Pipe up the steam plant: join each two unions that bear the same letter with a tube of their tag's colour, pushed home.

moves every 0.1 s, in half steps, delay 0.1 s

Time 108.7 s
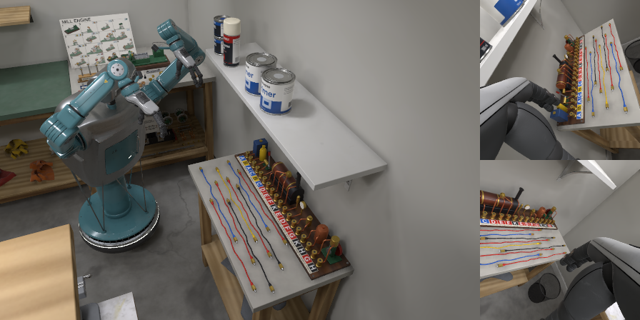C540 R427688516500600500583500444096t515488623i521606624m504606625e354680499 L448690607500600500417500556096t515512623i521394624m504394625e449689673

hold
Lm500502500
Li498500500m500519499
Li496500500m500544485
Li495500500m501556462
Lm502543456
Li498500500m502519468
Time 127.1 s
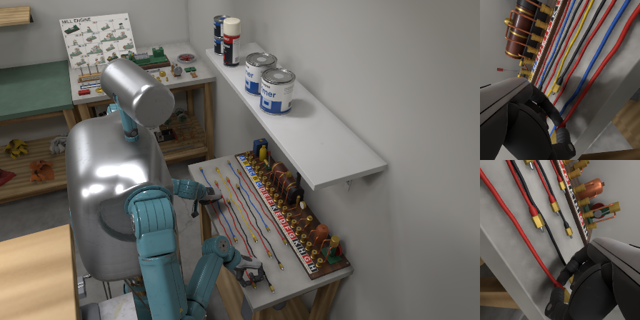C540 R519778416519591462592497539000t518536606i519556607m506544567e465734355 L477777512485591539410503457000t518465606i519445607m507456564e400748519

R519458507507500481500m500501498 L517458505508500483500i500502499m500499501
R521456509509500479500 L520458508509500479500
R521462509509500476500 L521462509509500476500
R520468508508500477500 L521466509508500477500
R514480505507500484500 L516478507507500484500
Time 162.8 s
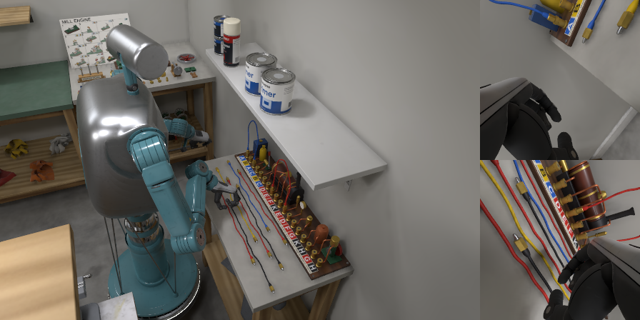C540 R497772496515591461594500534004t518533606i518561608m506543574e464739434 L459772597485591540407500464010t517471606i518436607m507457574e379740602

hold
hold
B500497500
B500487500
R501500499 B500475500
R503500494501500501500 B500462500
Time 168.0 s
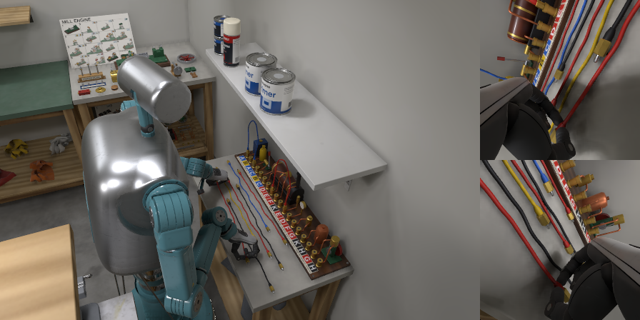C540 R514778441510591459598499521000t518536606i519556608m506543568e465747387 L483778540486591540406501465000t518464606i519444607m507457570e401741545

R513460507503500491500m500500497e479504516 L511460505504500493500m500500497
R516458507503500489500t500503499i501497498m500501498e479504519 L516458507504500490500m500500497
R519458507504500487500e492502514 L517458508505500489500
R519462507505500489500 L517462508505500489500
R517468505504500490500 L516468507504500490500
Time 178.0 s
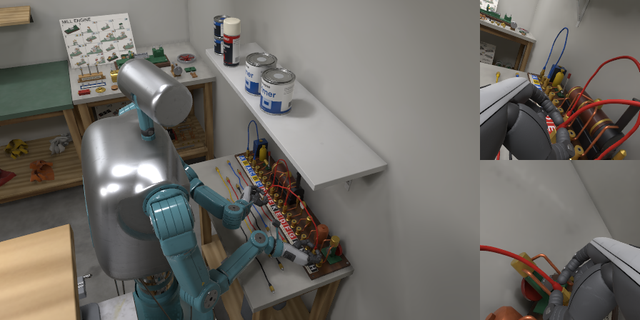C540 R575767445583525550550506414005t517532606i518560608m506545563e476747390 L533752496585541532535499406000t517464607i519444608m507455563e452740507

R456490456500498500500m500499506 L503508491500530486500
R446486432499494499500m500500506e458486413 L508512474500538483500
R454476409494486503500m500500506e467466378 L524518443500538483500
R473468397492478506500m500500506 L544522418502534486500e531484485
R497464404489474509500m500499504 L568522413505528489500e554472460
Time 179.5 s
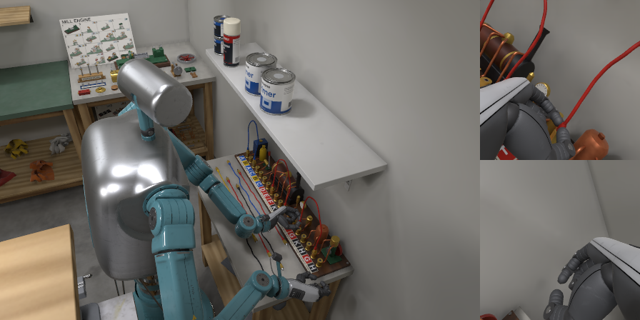C540 R569752406562542567573500432004t518533606i518561608m506543574e477716338 L566762471593523473472499404000t518464607i519445607m507455562e466730507

Lm500500501
L500500500e509492503
Le519484507
Le524478509
Le524478506
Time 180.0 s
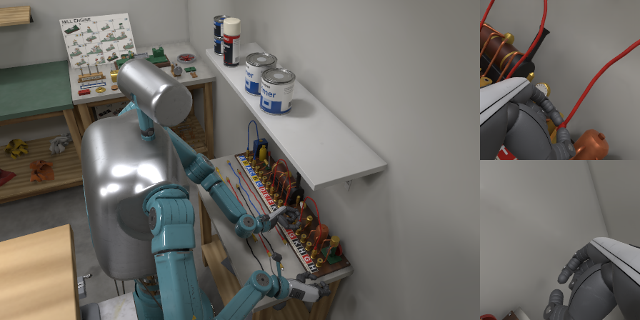C540 R569752406562542566573500432004t518533606i518561608m506543574e477716338 L566762471594523473472499404000t518464607i519444607m507455563e469727508

L501502501506500500500
L501508501514500500500
L500510500516500498500
L500510500508500500500
L500510500
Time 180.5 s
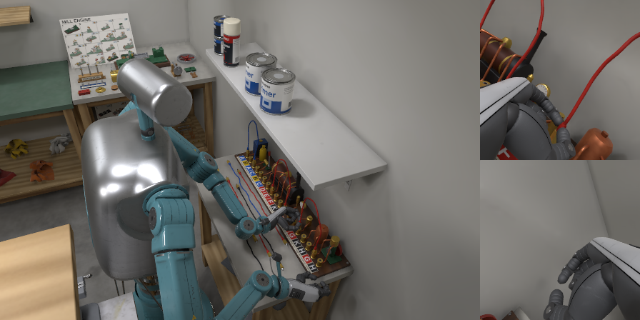C540 R569752406562542566573500432004t518533606i518561608m506543574e477716338 L566764472594524475472507404000t518464607i519444607m507455563e470726506

L500508500
L499512499
L499520499
L497528500t499496498i501505497
L496534502t499495497i501506497
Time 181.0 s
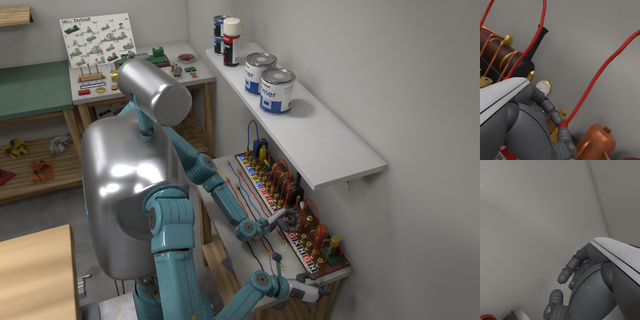C540 R569752406562542566573500432004t518533606i518561608m506543574e477716338 L566766472594523475473508404000t520464607i519444607m507455563e470726503

L494536500t499493497i501506498
Lt499492496i501507497
L496518502i501508497m500500499
L499504501t499492496
L500496503e495510511
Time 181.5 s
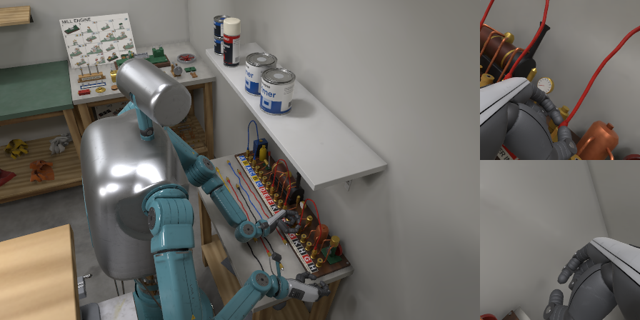C540 R569753406562542566573500432004t518533606i518561608m506543574e477716338 L566767472594524475472508404000t520464606i519444607m507455563e469726502

L501492501e493510507
L501490501
Li501507496
Li501508496
Lt501491495
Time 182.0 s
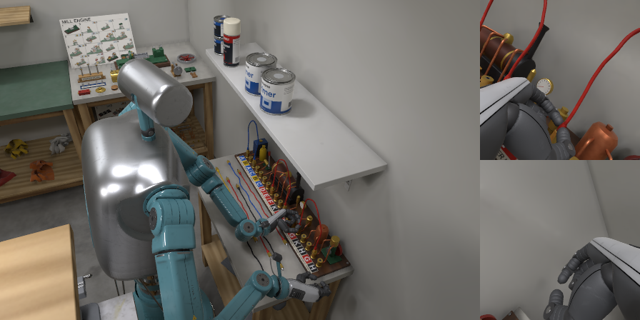C540 R569752406562542566573500432004t518533606i518561608m506543574e477716338 L566766472594525475472507404000t518464607i519445608m507455562e468728503

L500496500
hold
Rt500496500i499503500 L500498500t501494497i501505497
L500500500t500499499i500501499
L500502500t500501500i500499500
Lt501502500i500498500
Lt501502500i500498500
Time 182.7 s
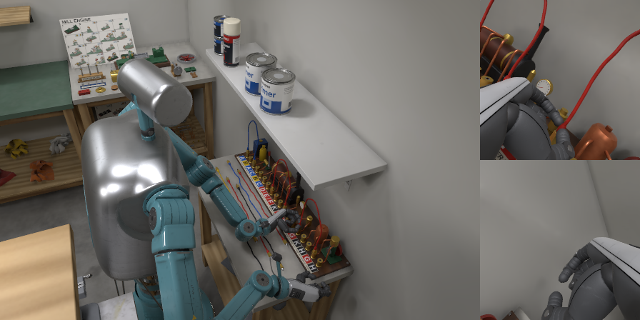C540 R569752406562542566573500432009t518529606i517564608m506544574e477716338 L566766472594524475473508404002t517466607i519443608m507455562e468728503

Lt501503500i500497500
R496502502499500499500 L493502502
R486504503494500492500 L478498506t500501500i499497500m500501503e482518525
R472510506487498482500 L458496515501500501500t500499500m500502507e469530548
R458514510478498474500 L434496529506500506500m500501508
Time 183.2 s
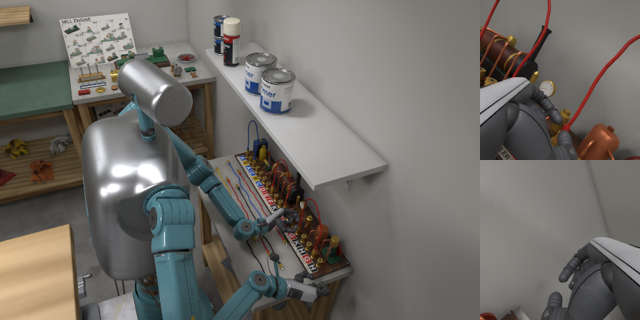C540 R567753407564541565573492433009t518529606i517564608m506544574e473719340 L561766473594525475472508404006t518468607i518440608m507456565e465731508

R448516511472500471500 L418498540510502512500m499501507
R445516514465502473500 L405498551518506519500m499500505
R445516514460502478500 L397500557525506526500m500500502e448508605
R448516514456502486500 L396500561529506528500m500500502e450498599
R451516514453502491500 L397502562532506527500e450492590
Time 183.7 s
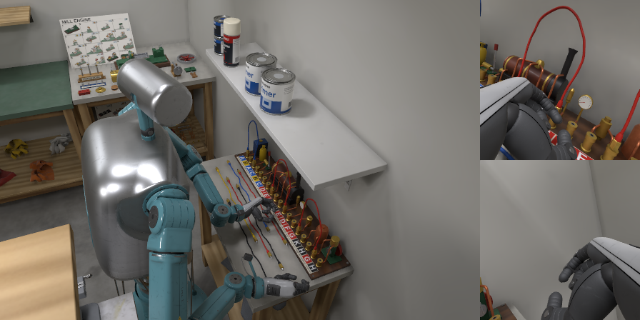C540 R553758409574546550568455441009t518529606i517564608m506544574e462725344 L536766487586546478466519408005t518467607i518439608m506457573e451735534

R454516514449500499500 L398504564536508529500e451486583
R457516514446500504500 L401502564536508532500e455480576
R462516514444500510500 L410502560538508536500e447484562
R466516512442498517500 L421504555538510539500m500499501e443490548
R472516512445496523500 L433506547538512541500e444496533
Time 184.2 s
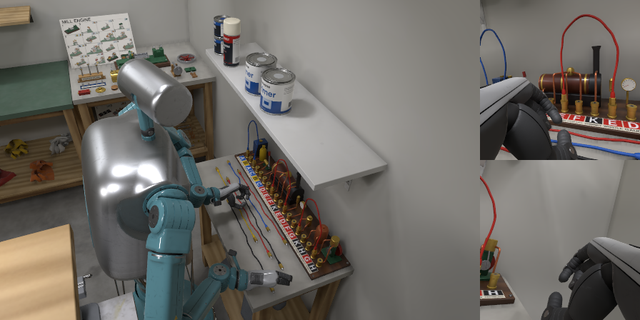C540 R542763412570568521571437470009t518529606i517564608m506544574e458727346 L510767504566575492451535420005t518467607i518439608m506457574e437732553

R478516512447494527500 L446506540537512543500e447502518
R482514510447490530500 L457504531537514546500e455506504
R486516509450488532500 L465506525534516549500e467510494
R490516507454486534500 L476506519531518549500e478516485
R493514507457484537500 L483508515531518549500e489522473
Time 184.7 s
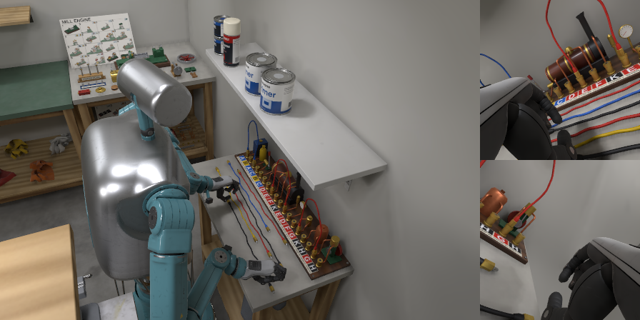C540 R536768413548587490588452503009t518529606i517564608m506544574e464730349 L498769512530595512427531440005t518467607i518439608m506456574e427734554

R496514504459482538500 L489508509531518549500e499526463
R499514504461480538500 L493508504528520549500e506526456
R500512506466478536500 L497508503524520547500e513524454
R502510504471478533500 L500510500522518543500e517520456
R502508504478482529500e506518528 L503508500518514533500e515516461
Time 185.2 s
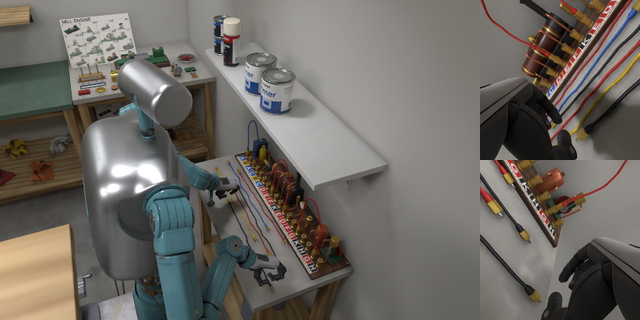C540 R535771414522591466594489531009t518529606i517564608m506544574e477732353 L495772515493594534409507459005t518467607i518439608m506456574e429740543

R501506501485488522500e457540548 L501504499512510522500e511512471
Re454534537 L500502500506506511500
R499502499
hold
R500502500500500500500
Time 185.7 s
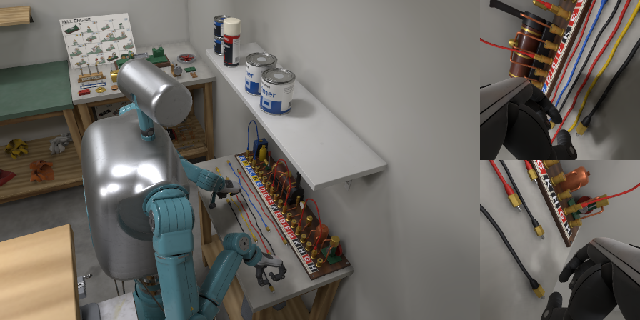C540 R535772414515591461593500536009t518529606i517564608m506544574e471737360 L495772515485591539407500464005t518467607i518439608m506456574e430741540

R499506501 L500506497t500503500i500497500
R499520507500498500500 L500528489e484512479
R499532510 L500544483500502500500e474518467
R499534507 L498540487e474514472
R499530504 L496528493500498500500e480510481
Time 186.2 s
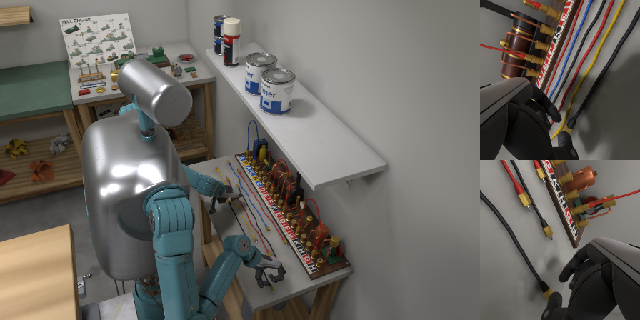C540 R534778415516591461593500537009t518529606i517564608m506544574e470738361 L495779512485591540406500465009t518470607i518436608m506456574e426744535

R499524504 L490514496500492500500e484510476
R500518503 L490508496499486499500e485510472
R500514500 L494508497499488499500e488508475
R500510500 L501510501e492504482
L501508501501498501500
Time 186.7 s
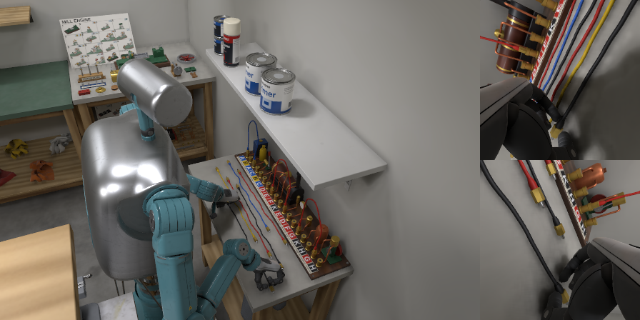C540 R534782416516591461593499537009t518529606i518564607m506544574e469738361 L493782512482591538410500457009t517470607i518436607m506456574e423746529

L501508501t500501500i499499500
hold
Ri500501501
Rt500504501i500497501 Lt501496500i500502501
R499504499t500505500i500496500 L503504500i500503501e497502494
R499502499 L504502498i500504501e497504489
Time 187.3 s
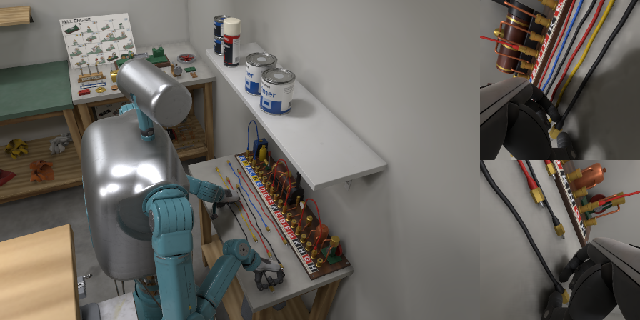C540 R535782416516591461593499537006t517532607i518563608m506544574e469738361 L494782512482591538410500457006t517468606i518438607m506456574e423746528

Ri500495500 Lt500497500i500504501
Rt500502500i500495500 Li500504501
Lt500498500i501505500
Rt500502500i500496500 Lt500498500i501505500
Rt500502500i500496500 Lt500497500i501505500
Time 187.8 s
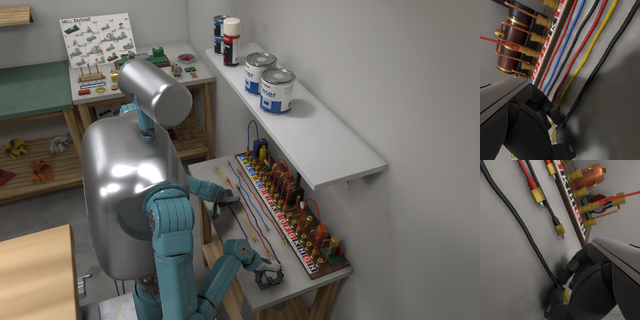C540 R534782416516591461593500537001t517535606i518558607m506544574e469738361 L494782512482591538410500456001t518465606i518442608m506456574e423747527

Rt500498500i500499500 Lt500500499i500502499
Rt501501498i501498498m500500499 Lt501497497i501505497m500500497
R499500499t501504497i501495497m500500497 L497502497t501494496i501508496
R499494499t501506497 L497494497t501493497m500500497e494502494
R500484500i501495498m500500497 L499486499500500500500m500500497e491502489
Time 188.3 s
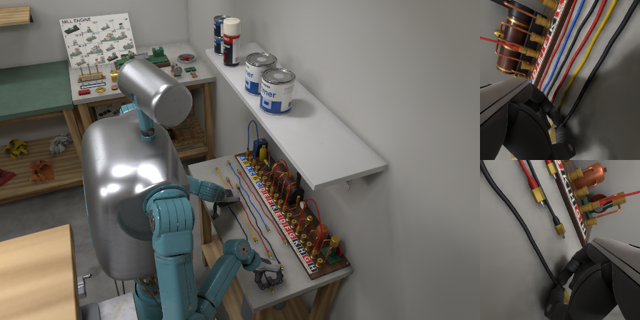C540 R534782415515591461593500537000t518536605i519556607m506544572e469738361 L494781511482591538410500457000t518464605i519444607m506456572e423747526

R501476501501500496500t500503499i500497499m500500497 L501478501501500496500t500496499i501505498m500500497e491502489
R504470501503500491500t500502500i500498500m500500497 L503472503504500493500t500498500i501503499m500500497e491504489
R506464503505500489500m500500497 L506464503505500489500m500500497e490504488
R509460503507500484500m500500497 L509458503507500484500t500498499m500500497e493502493
R510458504508500480500t500503499i501497499m500500497 L510456504509500479500m500500497e493500499
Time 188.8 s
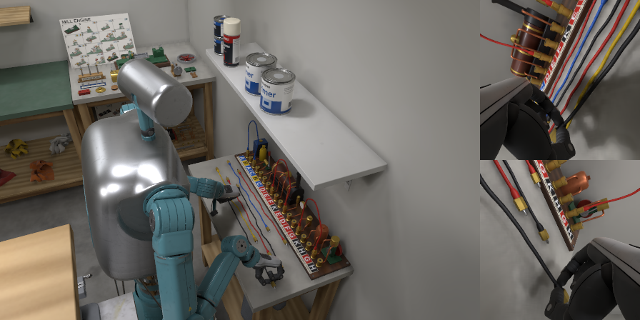C540 R536773416523590464593491537000t518536606i519556608m506544567e468737360 L495773512489591541410509457000t518464606i519444608m506456567e420747523

R511458505508500477500 L511460505511500477500e486502495
R511462505508500477500 L511464505509500479500e483502489
R509472503508500480500 L509472503508500480500e487502493
R504486501 L504486501e493500502
L501496501e499500501
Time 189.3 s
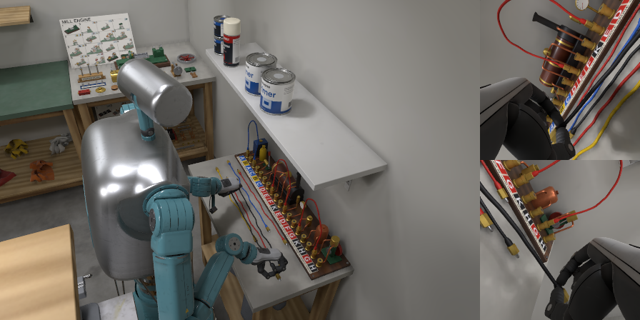C540 R539765417538587470589473536000t518536606i519556608m507544565e466736357 L498765513505588547414527458000t518464606i519444608m506456565e417748522

hold
hold
hold
R501500501496508502500 L501498501493494499500
R503498503492518503500i500496498m500501500 L504494504484486496500t500497499i500503498
R502496504486530503500m500501499 L509492508479476491500t500496499i500504498
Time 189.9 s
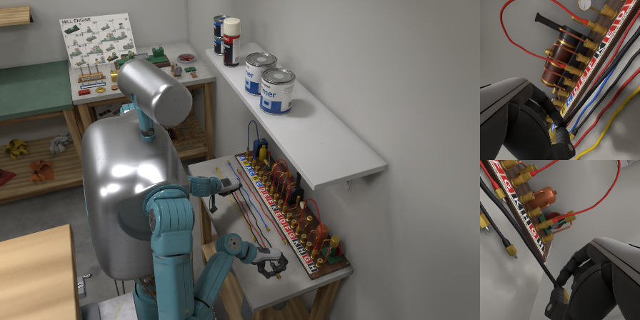C540 R539765417537587468590474534000t518536606i519556608m507544565e466737359 L499765513504589546414527456000t518464606i519444608m506456565e418748521

R500492506480540501500 L514492511474470484500m500499499
R497486509483548492500 L519494518474466472500
R496480510488552483500 L520496522476462464500
R492476512495548470500e481522590 L519498524479462458500
R489476512502542460500e465514572 L518496525480464454500
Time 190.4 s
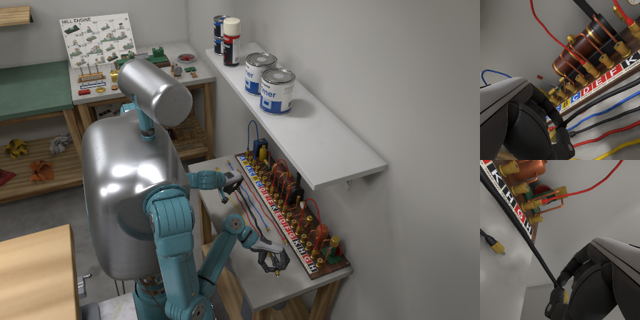C540 R538761419524580445595469498000t518535606i519556608m507545564e467747386 L504763517515595526440529426000t517464606i519444608m506455564e417749515

R485474516511532453500 L512494525485468452500
R485472519518522449500t501504498m500500499 L506494525489470451500t501495498m500500499e479498522
R485474524525512447500t501505498i501495497 L502494524489474451500t502494497i501505497e484496537
R485476530530504445500t501506498i501494497 L501492523489476454500t502493497i501506497e488496539
R484478534534498450500t501507497i502493496m500500499 L499490521489478456500t502492496i502507496e486496523
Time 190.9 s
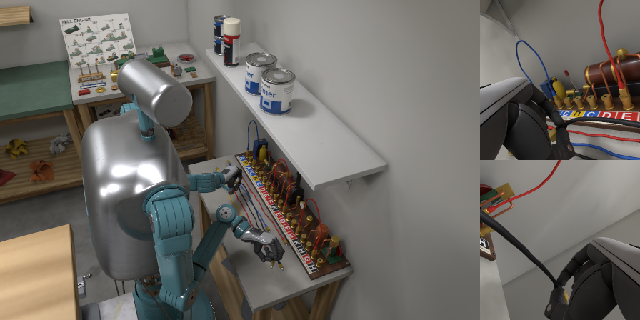C540 R535754424543574448573438472000t518535606i519556608m507545564e461748393 L507761522546586522474537411000t517464606i519444608m506455563e413748518

R485480539538492454500t501508497 L499490518490480458500t501495498i501504498m500500499e483498509
R490484546543486458500t501507497i501493496 L496490516490482461500t501497498
R493488554544480462500t501504498i500496497 L495490514489484462500m500500501
R493492562547478468500t500503499e515500493 L495490514489484465500m500500501
R496496568550476473500e523500497 L493490513489486468500
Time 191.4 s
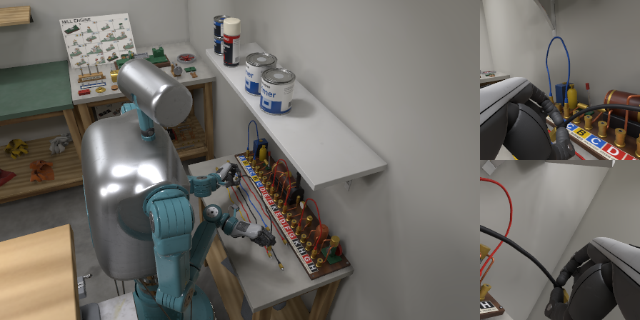C540 R533749438577561482546427449000t518536606i519556608m507545563e460748391 L507757528573564525506531405000t518464606i519444608m506455563e408747520

R501502575552472483500e517500505 L495490511489486471500
R504506581553470490500e512500511 L495492511489486473500
R507508586555470497500e515502517 L496492510489488476500
R512514589554470504500t501505498i501495497 L496492507488488478500
R514518590551470513500 L496492507487488482500
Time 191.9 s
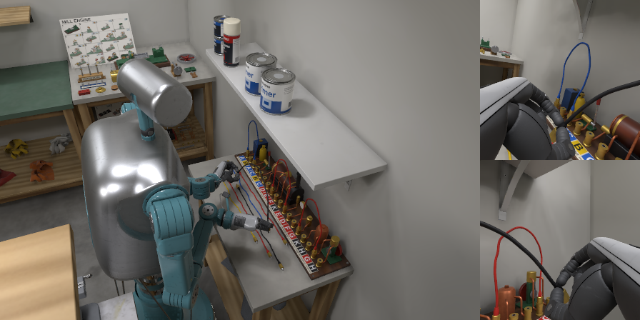C540 R534749461582549530554452431000t518536606i519556608m507545563e464749395 L506754531583547529524517404000t518464606i519444608m506455564e406747518

R517520587549470518500t501506497i501494496 L496492504487488485500e507500501
R516520576546472521500t501507497i501493496 L496494504488488489500e514500508
R516520562540474524500t501508496i501492495 L499496504489488495500
R512514539530478523500 L500498500489490497500e513502493
R506506520522484518500 L499498499490492499500
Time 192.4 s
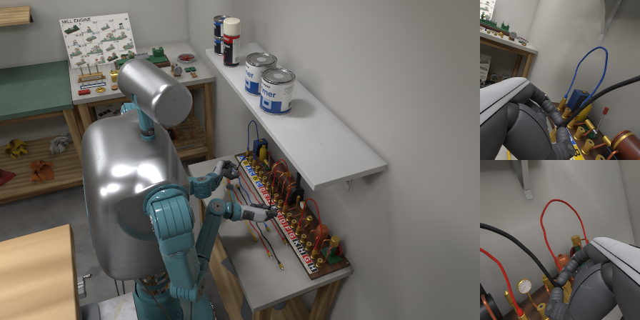C540 R537754483561541567576492436000t518536606i519556607m507545563e469748398 L506753532585542534536503407000t518464606i519444608m506455564e409748517

R503502506510492510500t500507497i501493496
R501500501t500504498i501495497 L500500500
Rt500503499i501496498
R500500500500500500500
hold
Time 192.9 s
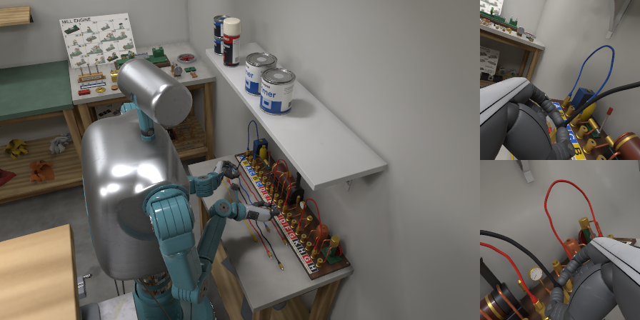C540 R538755485555540573580501439000t518536606i519556608m507545563e469748397 L505753532584542534538500407000t518464606i519444608m506455564e409748517

Rm500500501 B500500492
B501499478
B502499462
B502498449
B502498440
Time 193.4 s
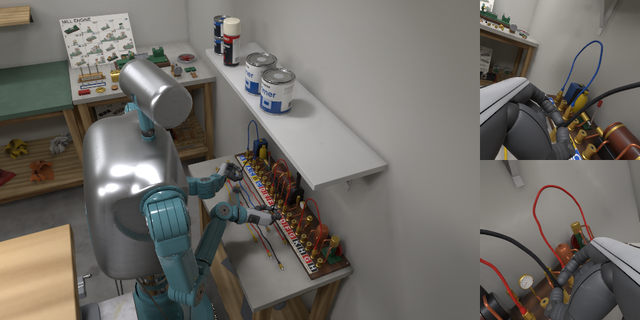C540 R541755475561540568574501433000t518536606i519556608m507545564e464748392 L513753525586542527530500405000t518464606i519444608m506455564e417748518

B502498435
B502498434
B502498438
B502498447
B501499459
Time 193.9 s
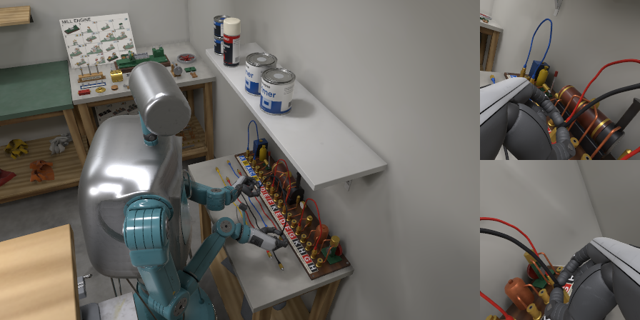C540 R545755445576540552556501417000t518536606i519556608m507545564e451748384 L530753500590542505506500400000t518464606i519444608m506455564e436748517

B501499474
B500500490
hold
hold
hold
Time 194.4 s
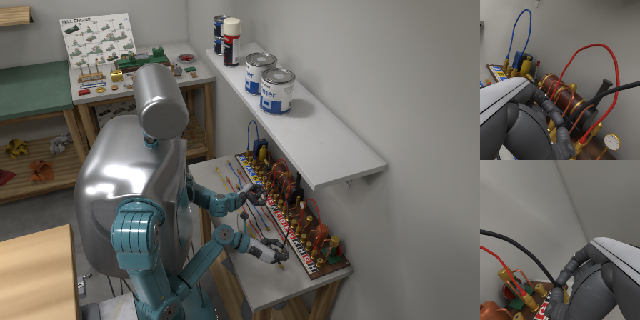C540 R545755437579540546550501414000t518536606i519556608m507545564e448748383 L534753494591542499499500400000t518464606i519444608m506455564e439748516

hold
R501494501497506506500 L500496500500502500500
R509490503493512510500 L499490501499504499500
R535494500495514509500 L500490500497504500500
R563506494497510506500 L501492496499504501500
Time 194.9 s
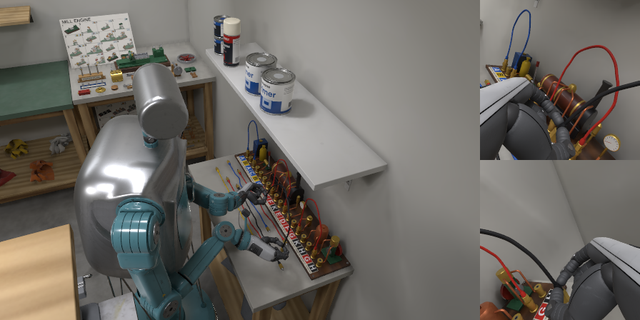C540 R547754437580545541545501411000t518536606i519556608m507545564e451748389 L533751494591542497498499400000t518464606i519444608m506455564e439748517

R589518488504498498500 L507500484502502504500
R600524485508488491500t500504498 L511506474503498503500
R600528490507488490500t501505498i501495497m500500499 L512508473503496500500
R592528499503490494500i501494496 L509508476501496499500
R571524509t501506497i501493496 L505504486
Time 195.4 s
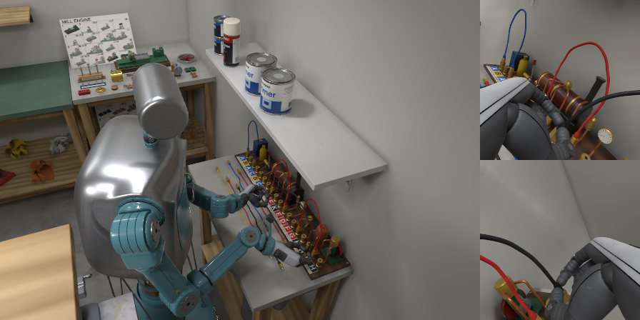C540 R571759435580540545549502413000t518536606i519556608m507545563e467744389 L536752489590543499498501400000t518464606i519444608m506455564e442748511

R551518513t500507497 L503502494499498499500
R527510509t501508496i502492495 L501502499499500499500
L500500500
Rt500507497i501493496
Rt500504499i500495497
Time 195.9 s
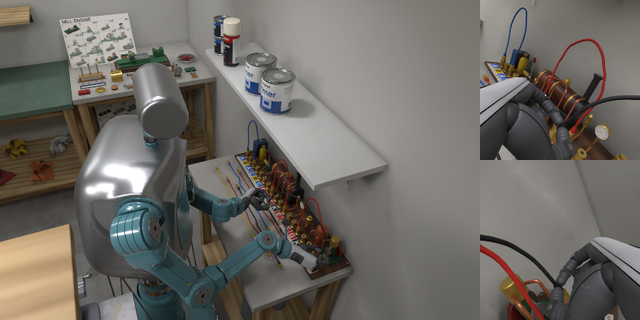C540 R580762437579540547550502413000t518536606i520556608m507545563e473742392 L536752487591542499499500400000t518464606i519444608m506455564e442748510

Rt500503499
Ri501496497
hold
Rm500500501
hold
